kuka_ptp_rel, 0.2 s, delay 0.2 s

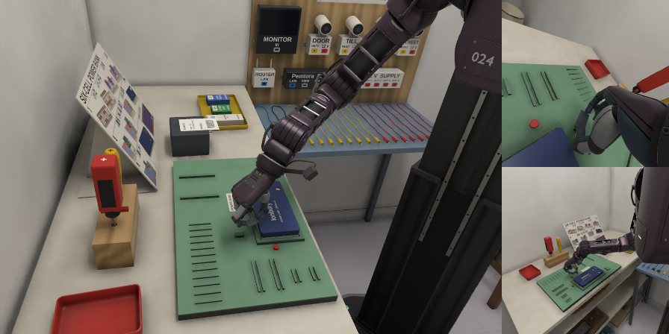R joints -6 33 -10 104 15 -57 28, 422 -270 68, 0 0 -100, 99 -12 0, 16, tips 14 19 91, 14 58 92, 5 37 55, -8 35 48, -18 34 44. Torso joints 870. Base. Camera 871 126 603, -62 -56 -55, -70 71 7

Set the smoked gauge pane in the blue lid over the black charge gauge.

PTP_REL {A1 -7.45, A2 -1.86, A3 6.43, A4 2.58, A5 -2.67, A6 0.57, A7 4.76}
GRIP(0.9)
